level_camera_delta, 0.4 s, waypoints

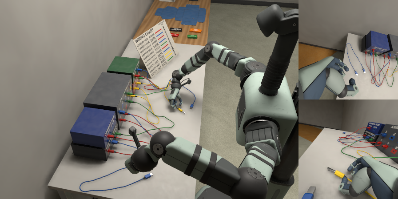R 170 1049 1160, 38 82 -42, -74 0 -67, 11, tips 14 23 90, 14 57 91, 5 36 62, -8 34 56. L -39 716 547, 30 53 80, 70 -69 19, 15, tips 14 -20 90, 14 -58 92, 5 -36 63, -8 -34 55. Base. Camera 1867, -1 65 76, 100 1 0

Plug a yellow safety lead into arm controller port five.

R500520500500502500501t500500500i500500500m499500500r500500500 L501500500499500500499t500500500m500500499r500500501 B500500501
